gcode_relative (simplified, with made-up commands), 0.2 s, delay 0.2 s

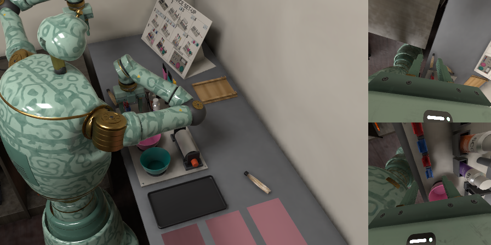R 309 -55 114, -1 -1 -100, 89 -45 -1, 60. L 384 327 263, 0 -1 -100, 93 -37 0, 36. Base. Camera -364 -979 1160, 52 49 -70, 69 -72 0

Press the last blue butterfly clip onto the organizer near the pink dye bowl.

T1 G91 G1 X-14.0 Y-27.2 Z29.9
